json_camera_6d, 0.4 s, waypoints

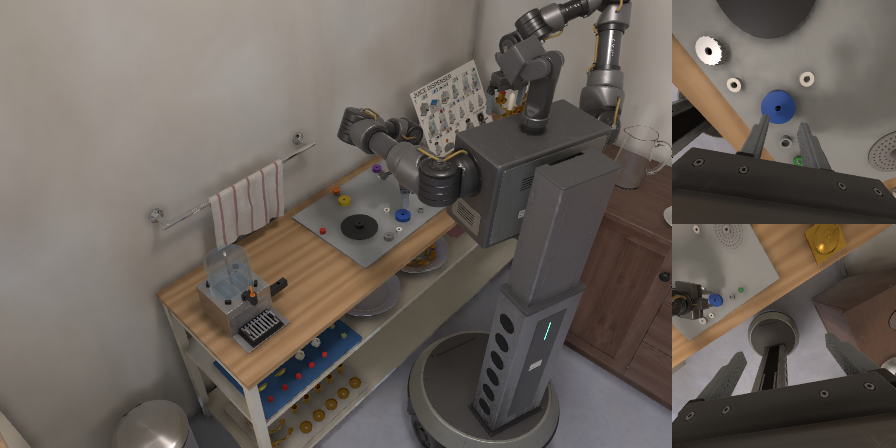R 541 -379 1778, 4 75 66, 90 -32 31, 110. L 248 -84 1999, 4 75 66, -2 -66 75, 40. Base. Camera 2094, -4 -75 -66
{"right": {"position": [0.541, -0.379, 1.778], "rotation": [-0.439, -0.584, 0.683, 0.898, -0.316, 0.307], "gripper": 0.110}, "left": {"position": [0.248, -0.084, 1.999], "rotation": [-0.999, 0.040, 0.013, -0.017, -0.660, 0.751], "gripper": 0.040}, "base": [0.000, 0.000, 0.000]}

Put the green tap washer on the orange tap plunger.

{"right": {"position": [0.540, -0.378, 1.778], "rotation": [-0.439, -0.584, 0.683, 0.898, -0.316, 0.307], "gripper": 0.110}, "left": {"position": [0.352, -0.100, 2.062], "rotation": [-0.997, -0.012, 0.071, 0.061, -0.661, 0.748], "gripper": 0.040}, "base": [0.000, 0.000, 0.000]}
